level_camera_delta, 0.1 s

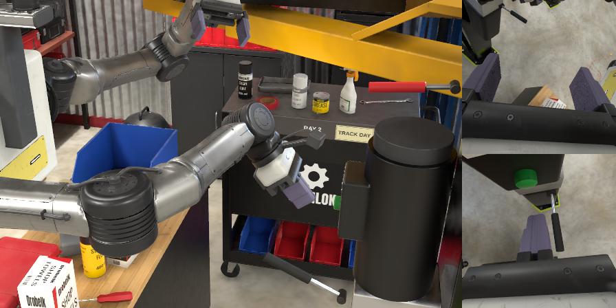R 136 608 982, 61 78 -16, -24 -1 -97, 0. L -18 386 1294, 16 56 -81, -90 -25 -36, 94. Camera 2062, 0 46 89, 100 0 0

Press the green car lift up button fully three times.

R523505500500500500501 L500500500
